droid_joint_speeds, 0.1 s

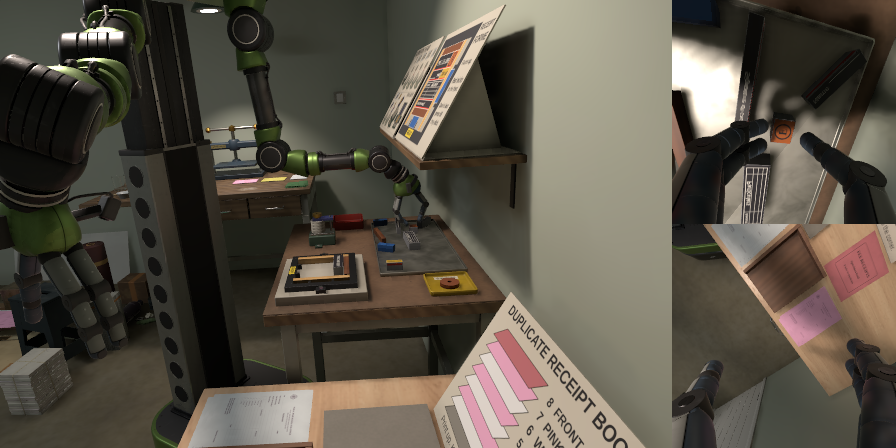R joints 42 64 22 -28 -115 -47, 528 -682 253, 0 0 -100, 100 0 0, 126, tips 0 -75 146, 12 74 147, -12 74 147. L joints 25 -2 93 -9 -44 -167, 501 432 51, 12 8 -99, 82 55 14, 33, tips 0 26 145, 12 -25 147, -12 -25 147. Torso joints 728. Base. Camera 1013 -891 473, -50 82 -29, 86 50 -7

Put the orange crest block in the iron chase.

[0.00, -0.01, 0.02, 0.00, -0.01, -0.01, 0.00, 0.000, 0.000, 0.000, 0.000, 0.000, 0.000, 0.000, 0.000, 0.000, 0.03, 0.25, -0.31, 0.13, -0.34, -0.10, 0.74, 0.000, 0.000, 0.000, 0.000, 0.000, 0.000, 0.000, 0.000, 0.000, 0.000, 0.000, 0.000, 0.00]
